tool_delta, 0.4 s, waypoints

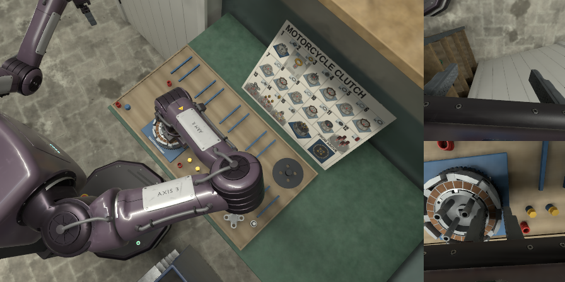R -94 986 272, 0 100 0, 67 0 -75, 27. L -428 929 730, 0 100 0, -39 0 92, 110. Base. Camera 1056, 1 97 26, 100 -1 0

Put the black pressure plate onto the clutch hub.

R519530476500500516500 L500500500 B500500500
